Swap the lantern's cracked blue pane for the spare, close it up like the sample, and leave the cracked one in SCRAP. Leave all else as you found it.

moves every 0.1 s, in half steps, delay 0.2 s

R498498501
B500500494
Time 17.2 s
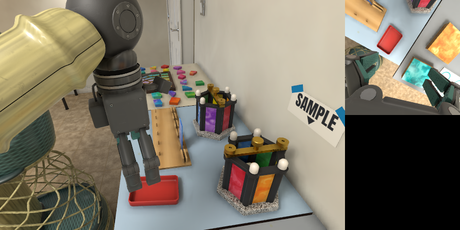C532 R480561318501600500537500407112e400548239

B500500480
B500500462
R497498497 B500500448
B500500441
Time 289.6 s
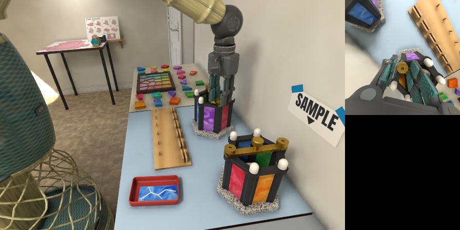C532 R536575403500600500417500555035e433465370

R500500500501380502500
R502500499501382502500
R500500500501382502500e524526427
R498500501501382502500
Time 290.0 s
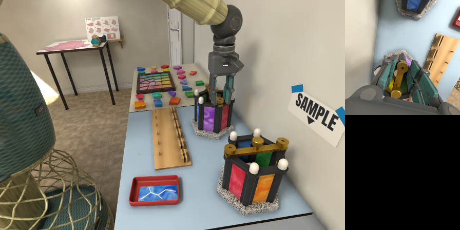C532 R536575403500600500405500469035e438468355

R499500498501382502500
R498500501501382502500e522534439
R499500503501384502500
R500500500503386501500
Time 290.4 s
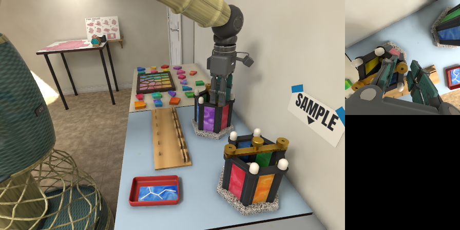C532 R536575403500600499465499406035e443475340

R500500500503388501500e519536451
R498500501500388500500
R501500502500388500500e518538460
R499500503501388502500
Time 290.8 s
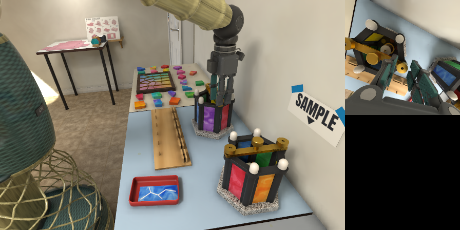C532 R536575403500600500548500412035e447482330

R500500500501388502500
R498500501500390500500e516536470
R498498501500392500500
R500500500501392502500
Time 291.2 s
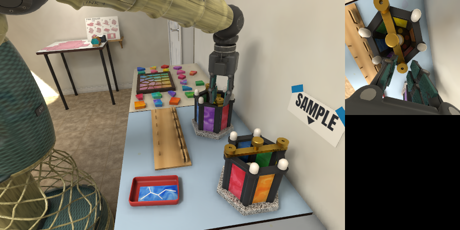C532 R536575403500600500597500478035e450490323

R500500500503392501500e514536477
R499500503503392501500
R500500500500392500500e511534480
R501500502500392500500
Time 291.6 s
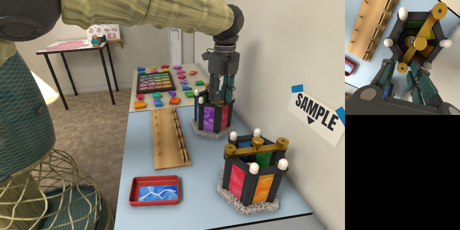C532 R536575403500600500583500556035e453498318

R499500503501392502500
R498500501501394502500e509530485
R500500500500396500500
R500500500500398500500e508528488
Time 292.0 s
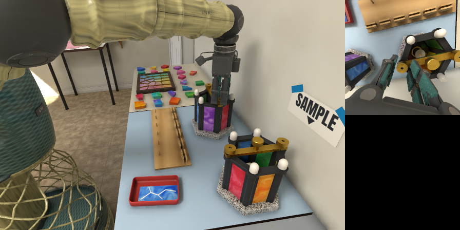C532 R536574403500600500517500599035e455504315

R499498503501398502500
R498500501501412502485
R500498500502452499500
hold
